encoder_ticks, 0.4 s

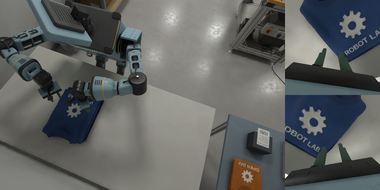R joints 135 31 -97 106 -85 87 21, 504 -118 157, 13 -3 -99, 79 -60 12, 39. L joints 137 29 -99 104 -83 84 20, 504 101 159, 12 1 -99, -80 -59 -10, 39. Torso joints 366. Base. Camera 779 500 1159, -42 -8 -91, -28 96 4
3586,2401,942,3250,1083,3036,2286,39,3603,2376,924,3234,1106,3008,2278,39,366,0,0,2048

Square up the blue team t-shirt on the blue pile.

3585,2430,928,3364,1060,3010,2216,39,3607,2400,906,3346,1084,2980,2209,39,365,0,0,2048
